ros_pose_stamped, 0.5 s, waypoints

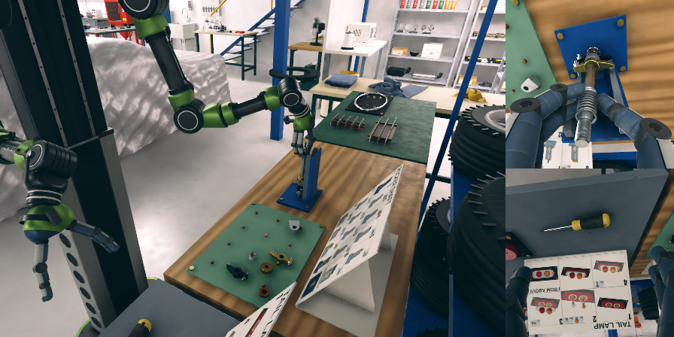R 335 -289 1079, 57 0 -82, 0 100 0, 126, tips 0 -75 146, 12 74 147, -12 74 147. L 530 460 1076, 16 -10 -98, 27 96 -5, 11, tips 0 14 145, 12 -14 146, -12 -14 146. Base. Camera 875 -511 1581, -44 75 -49, 86 51 1
right_pose: {position: {x: 0.3350, y: -0.2894, z: 1.0791}, orientation: {x: -0.001, y: 0.954, z: 0.002, w: 0.300}}
right_gripper: {position: 0.1261}
right_thumb: {thumb_x: 0.0000, thumb_y: -0.0749, thumb_z: 0.1456}
right_index: {index_x: 0.0115, index_y: 0.0737, index_z: 0.1467}
right_middle: {middle_x: -0.0115, middle_y: 0.0737, middle_z: 0.1467}
left_pose: {position: {x: 0.5300, y: 0.4597, z: 1.0762}, orientation: {x: 0.135, y: 0.987, z: -0.037, w: 0.085}}
left_gripper: {position: 0.0110}
left_thumb: {thumb_x: 0.0000, thumb_y: 0.0144, thumb_z: 0.1450}
left_index: {index_x: 0.0115, index_y: -0.0135, index_z: 0.1462}
left_middle: {middle_x: -0.0115, middle_y: -0.0139, middle_z: 0.1464}
base: {forward: 0.0000, left: 0.0000, turn_left: 0.000}

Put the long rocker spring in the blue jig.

right_pose: {position: {x: 0.3346, y: -0.2896, z: 1.0792}, orientation: {x: -0.001, y: 0.954, z: 0.002, w: 0.300}}
right_thumb: {thumb_x: 0.0000, thumb_y: -0.0748, thumb_z: 0.1456}
right_index: {index_x: 0.0115, index_y: 0.0736, index_z: 0.1468}
right_middle: {middle_x: -0.0115, middle_y: 0.0736, middle_z: 0.1468}
left_pose: {position: {x: 0.5282, y: 0.4592, z: 1.0063}, orientation: {x: 0.135, y: 0.979, z: -0.045, w: 0.145}}
left_gripper: {position: 0.0000}
left_thumb: {thumb_x: 0.0000, thumb_y: 0.0095, thumb_z: 0.1431}
left_index: {index_x: 0.0115, index_y: -0.0093, index_z: 0.1450}
left_middle: {middle_x: -0.0115, middle_y: -0.0080, middle_z: 0.1445}
base: {forward: 0.0000, left: -0.0002, turn_left: 0.000}
